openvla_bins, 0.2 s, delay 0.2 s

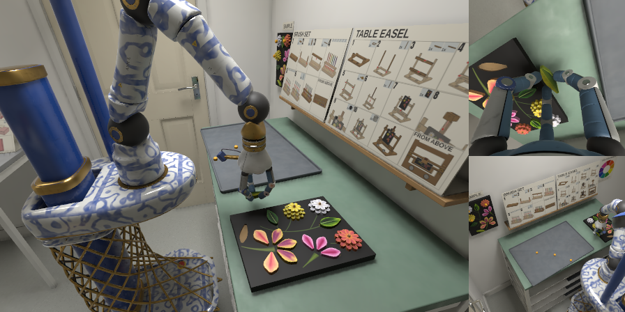R 59 108 640, 6 88 48, 70 -38 61, 22, tips 0 -18 146, 18 10 147, -15 9 146. Base. Camera 470, -6 -87 -49

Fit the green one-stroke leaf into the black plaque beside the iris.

122 138 111 124 84 104 12 128 128 128 128 128 128 128 128 128 128 128 128
